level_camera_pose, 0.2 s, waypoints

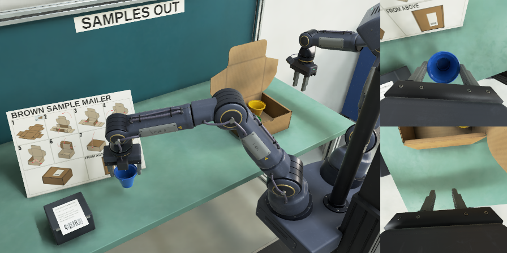R 505 781 1399, 0 100 0, -52 0 85, 40. L -199 804 853, -3 97 26, 99 0 12, 77. Base. Camera 923, 1 59 81, 100 -2 0
R626695600500600500448500585040 L450701463497597526599500512077 B500500500

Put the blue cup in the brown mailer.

R626695600500600500448500586040 L451690461497597525599500512072
